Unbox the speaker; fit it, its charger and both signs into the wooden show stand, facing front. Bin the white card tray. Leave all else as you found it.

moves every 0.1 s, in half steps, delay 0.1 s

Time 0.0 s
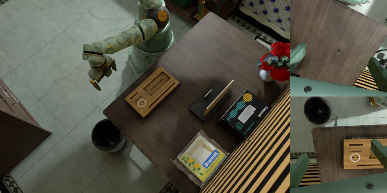C568 R441723364499600500556500583110e502670404 L560703447500600500556500583110e594650510

hold
B500499495
B499495483
B498490467
R496502498 B497486452
B497483440
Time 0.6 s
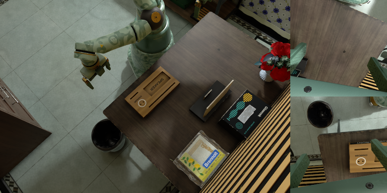C568 R427723367499600500563500577110e491670401 L552703439500600500563500577110e591650499

B496481432
B496481430
L499498503 B496481433
B497483441
B497486452
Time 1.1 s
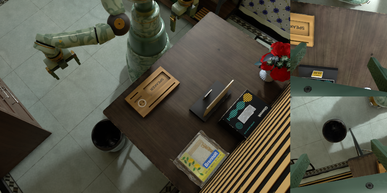C568 R390723379500600500579500561110e464670398 L529703421500600500579500561110e582650474

B498491467
B499495483
hold
hold
hold
